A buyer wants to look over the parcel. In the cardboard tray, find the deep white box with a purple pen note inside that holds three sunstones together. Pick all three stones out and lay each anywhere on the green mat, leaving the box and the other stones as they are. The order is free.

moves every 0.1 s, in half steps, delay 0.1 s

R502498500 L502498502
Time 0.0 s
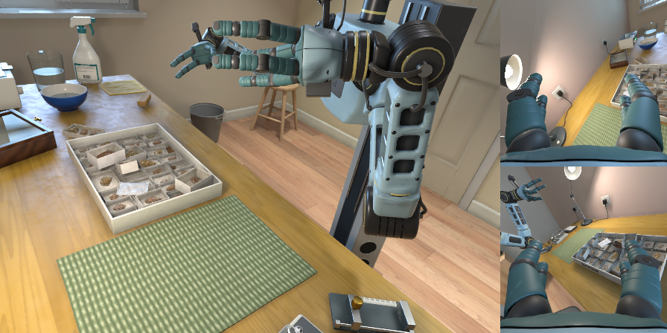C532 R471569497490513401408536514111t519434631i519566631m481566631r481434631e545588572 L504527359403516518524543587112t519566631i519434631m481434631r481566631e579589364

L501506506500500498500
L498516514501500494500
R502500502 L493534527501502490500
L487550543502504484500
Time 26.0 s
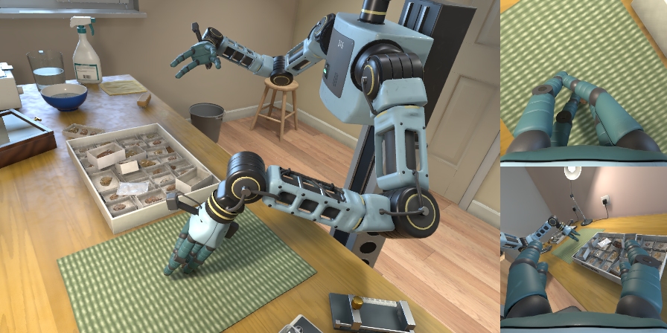C532 R471569497490513401408536514111t519434631i519566631m481566631r481434631e545588572 L485622358453588498495500600000t519478624i519469639m481488640r481512640e586590365

Li500513500m500497500
Lt500490494i500515500m500497500r500503500
Lm500497500r500503500
Lt500490493i500518500m500497500r500503500
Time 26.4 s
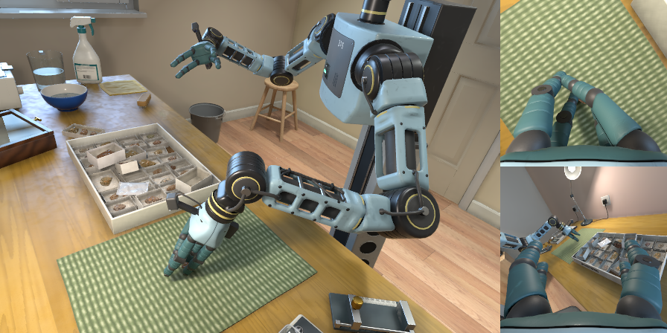C532 R471569497490513401408536514111t519434631i519566631m481566631r481434631e545588572 L486622358453588498495500600000t519476625i519467640m481484641r481516641e586590365

Lm500499500r500501500
Lm500499500r500501500
Lt500489492i500520499m500499500r500501500
hold
Lm500499500r500501500
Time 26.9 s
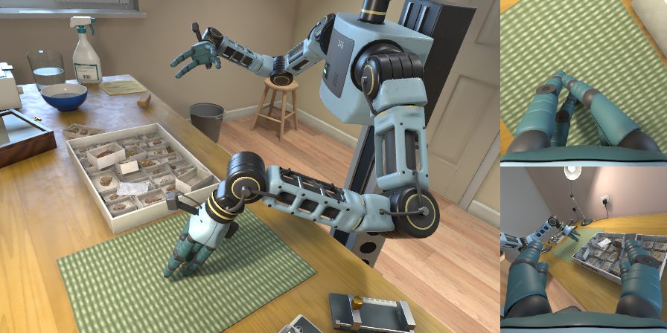C532 R471569497490513401408536514111t519434631i519566631m481566631r481434631e545588572 L485623358453588498495500600000t519476626i519466641m481482641r481518641e586590365

Lm500499500r500501500
Lt500488492i500521499m500499500r500501500
Lm500499500r500501500
Lm500499500r500501500
Lm500498500r500502500
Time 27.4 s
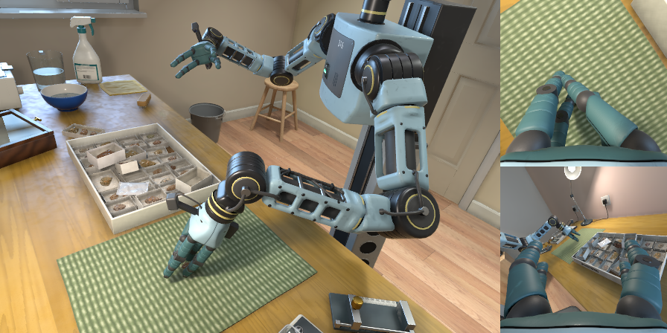C532 R471569497490513401408536514111t519434631i519566631m481566631r481434631e545588572 L485623358453588498495500600000t519476626i519465641m481481641r481519641e586590365

L504490502
L506482503m500498500r500502500
L507474505m500498500r500502500
L507470505m500498500r500502500
L507470505m500498500r500502500
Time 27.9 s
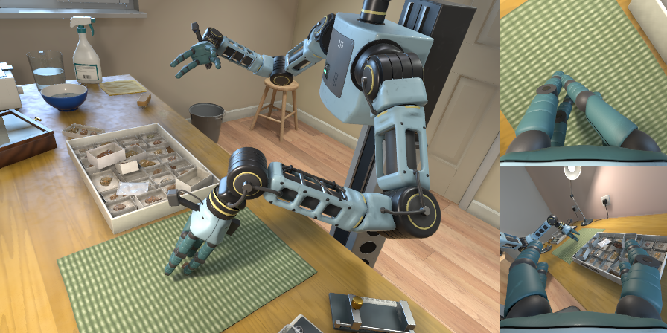C532 R471569497490513401408536514111t519434631i519566631m481566631r481434631e545588572 L486620358453588498495500600000t519475626i519464641m481479641r481521641e586590364

L507474505m500498500r500502500
L506482505m500498500r500502500
Lm500498500r500502500
Lm500498500r500502500
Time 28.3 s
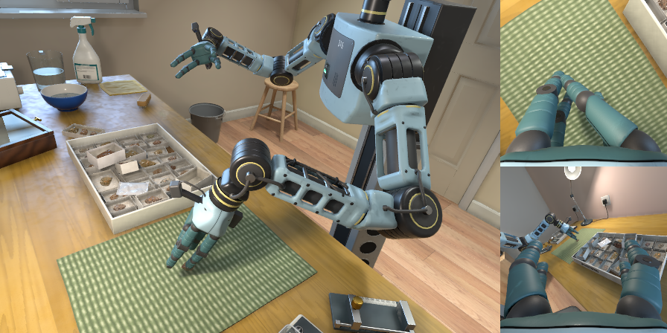C532 R471569497490513401408536514111t519434631i519566631m481566631r481434631e545588572 L487616359453588498495500600000t519475626i519464641m481476641r481524641e586589364

Lm500498500r500502500
Lm500498500r500502500
Lm500498500r500502500
L502498504t500491493i500525499m500513499r500487499
L500494514i500524498
L497488530t500492494i500523498e493496495
